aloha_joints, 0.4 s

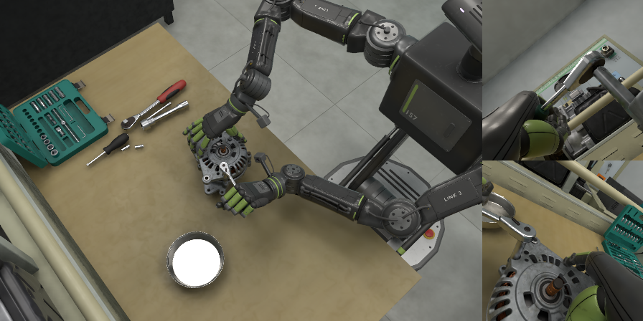R joints 79 77 -82 117 49 -63 70, 497 -357 851, 14 7 -99, 94 -31 11, 96, tips 19 -29 115, 29 105 124, 0 110 124, -24 114 116, -39 123 84. L joints 57 -16 -84 54 123 68 -78, 622 -190 883, 94 -7 -32, -32 8 -94, 0, tips 26 -67 106, 21 -45 62, 5 -40 64, -10 -36 59, -18 -33 51. Torso joints 299. Camera 855 181 1968, -30 -37 -88, -76 65 -1
[0.992, -0.276, -1.460, 0.941, 2.140, 1.184, -1.355, 0.00, 0.026, -0.067, 0.106, 0.021, -0.045, 0.062, 0.005, -0.040, 0.064, -0.010, -0.036, 0.059, -0.018, -0.033, 0.051, 1.374, 1.341, -1.437, 2.040, 0.857, -1.092, 1.218, 1.00, 0.019, -0.029, 0.115, 0.029, 0.105, 0.124, 0.000, 0.110, 0.124, -0.024, 0.114, 0.116, -0.039, 0.123, 0.084, 0.299]

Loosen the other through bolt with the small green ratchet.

[0.994, -0.286, -1.460, 0.914, 2.112, 1.178, -1.297, 0.00, 0.027, -0.084, 0.091, 0.020, -0.040, 0.061, 0.005, -0.040, 0.063, -0.012, -0.038, 0.057, -0.016, -0.036, 0.049, 1.362, 1.339, -1.445, 2.039, 0.835, -1.078, 1.239, 1.00, 0.015, -0.010, 0.123, 0.031, 0.091, 0.127, 0.001, 0.097, 0.126, -0.025, 0.100, 0.120, -0.039, 0.123, 0.084, 0.299]
